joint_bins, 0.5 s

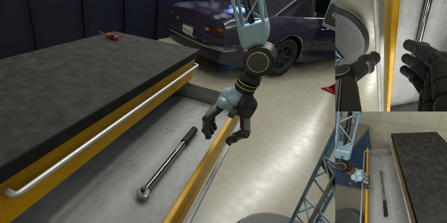R joints 2 65 11 139 25 -37 2, 439 37 977, 20 -8 -98, 91 -37 21, 42, tips 0 -34 176, 30 31 178, 0 32 178, -30 32 178. Torso joints 866. Camera 590 754 1441, 4 -87 -49, -99 -9 8

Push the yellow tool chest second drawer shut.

105 178 140 140 131 48 159 71 128 128 128 128 128 128 128 128 128 128 128 128 128
